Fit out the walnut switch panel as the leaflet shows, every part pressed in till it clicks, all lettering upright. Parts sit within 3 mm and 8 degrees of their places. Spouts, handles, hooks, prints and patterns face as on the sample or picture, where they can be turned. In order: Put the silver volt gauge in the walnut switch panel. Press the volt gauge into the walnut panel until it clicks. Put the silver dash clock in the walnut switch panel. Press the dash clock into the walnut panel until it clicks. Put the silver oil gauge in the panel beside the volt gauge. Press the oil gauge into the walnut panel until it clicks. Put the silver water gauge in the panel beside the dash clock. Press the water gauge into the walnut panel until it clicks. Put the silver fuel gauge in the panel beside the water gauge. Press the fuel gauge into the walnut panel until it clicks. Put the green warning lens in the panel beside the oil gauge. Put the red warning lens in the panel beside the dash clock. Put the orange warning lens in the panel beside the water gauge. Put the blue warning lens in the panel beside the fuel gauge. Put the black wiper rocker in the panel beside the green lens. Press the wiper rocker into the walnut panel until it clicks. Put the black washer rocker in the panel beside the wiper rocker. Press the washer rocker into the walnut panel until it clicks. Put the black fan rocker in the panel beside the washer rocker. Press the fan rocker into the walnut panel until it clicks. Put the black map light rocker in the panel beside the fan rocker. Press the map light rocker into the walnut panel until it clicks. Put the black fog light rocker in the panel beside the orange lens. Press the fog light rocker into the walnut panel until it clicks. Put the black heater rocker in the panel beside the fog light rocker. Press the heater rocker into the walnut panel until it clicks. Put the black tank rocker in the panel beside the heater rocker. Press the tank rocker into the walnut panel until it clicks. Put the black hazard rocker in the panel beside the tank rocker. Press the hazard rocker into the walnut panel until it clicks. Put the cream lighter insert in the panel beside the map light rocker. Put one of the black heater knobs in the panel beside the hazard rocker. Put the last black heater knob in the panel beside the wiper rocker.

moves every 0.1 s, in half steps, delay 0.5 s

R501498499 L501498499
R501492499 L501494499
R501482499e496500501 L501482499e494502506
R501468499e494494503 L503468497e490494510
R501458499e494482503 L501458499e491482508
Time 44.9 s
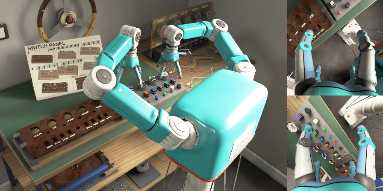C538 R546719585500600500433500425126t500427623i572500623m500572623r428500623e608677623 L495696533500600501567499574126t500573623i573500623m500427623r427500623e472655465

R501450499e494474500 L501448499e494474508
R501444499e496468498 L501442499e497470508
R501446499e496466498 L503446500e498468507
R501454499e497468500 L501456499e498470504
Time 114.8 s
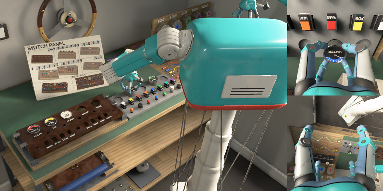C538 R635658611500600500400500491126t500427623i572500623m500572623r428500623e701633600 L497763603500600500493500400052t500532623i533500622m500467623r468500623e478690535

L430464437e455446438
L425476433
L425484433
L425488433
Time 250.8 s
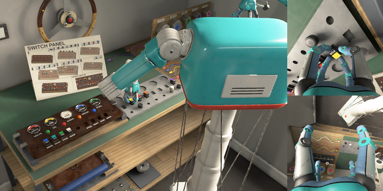C538 R635658610500600500400500491126t500427623i572500623m500572623r428500623e701633599 L499767582500600500424500435028t500520623i522500624m500479623r480500623e478695515

Lm500505500
L501498499t500499499m500502499r501500500
L501490499t500492497i491500497m500508495r509500496
L500478497m500509495
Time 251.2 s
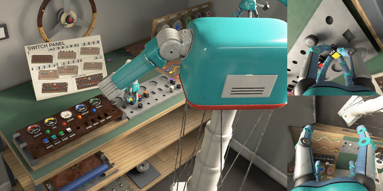C538 R635658611500600500400500491126t500427623i572500623m500572623r428500623e701633599 L499767582500600500424500434018t500515624i523500623m500483623r483500624e478695515

L497458497t500492497i490500496m500510495r510500496
L496442493t500492496i490500495m500511494r510500495
L482428478t500491496i488500495m500513494r511500495
L467424459t500490495i487500495m500514493r513500494
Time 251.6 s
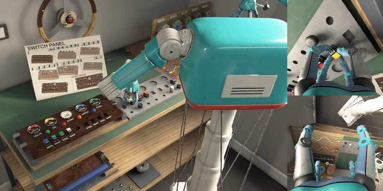C538 R635658611500600500400500491126t500427623i572500623m500572623r428500623e701633599 L499767582501600500424500434016t500515623i522500623m500486624r482500623e478695515

L449438443t500489495i486500494m500515492r514500493e462450440
L440460430t500488494i485500493m500516491r515500492
L434476425i484500492m500517490r516500491
L431486425t500487493i482499492m500518490r517499491
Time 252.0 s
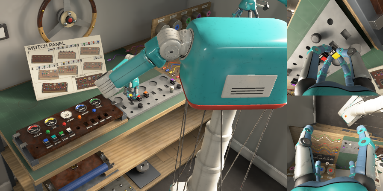C538 R635658611500600500400500491126t500427623i572500623m500572623r428500623e701633599 L497755580501600500425500434014t500513623i521500623m500487623r484500623e473690512

L431494425t500486492i481499491m500519489r519499490
L433498423t500485491i480499490m500520488r520499489
L431500422e502450432
L431500425
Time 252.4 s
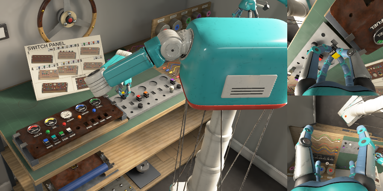C538 R635658610500600500400500491126t500427623i572500623m500572623r428500623e701633599 L484746566501600500425501434013t500513623i521500623m500487623r484500623e466678497

L431498425501502501500
L430498423
L430502423
L433506426i480499490r520499489
